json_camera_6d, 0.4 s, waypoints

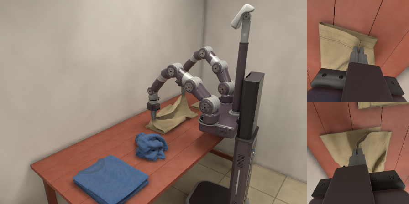R 268 -72 2097, 2 93 37, 79 21 -57, 3. L 2 122 1820, 2 93 37, -82 -19 54, 5. Base. Camera 1690, -2 -93 -38
{"right": {"position": [0.268, -0.072, 2.097], "rotation": [0.611, -0.299, 0.733, 0.792, 0.213, -0.573], "gripper": 0.003}, "left": {"position": [0.002, 0.122, 1.820], "rotation": [-0.576, 0.313, -0.755, -0.817, -0.194, 0.543], "gripper": 0.005}, "base": [0.000, 0.000, 0.000]}

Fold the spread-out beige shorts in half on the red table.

{"right": {"position": [0.270, -0.073, 2.094], "rotation": [0.610, -0.300, 0.733, 0.792, 0.214, -0.571], "gripper": 0.000}, "left": {"position": [0.003, 0.122, 1.818], "rotation": [-0.576, 0.313, -0.755, -0.817, -0.195, 0.542], "gripper": 0.000}, "base": [0.010, -0.003, 0.004]}
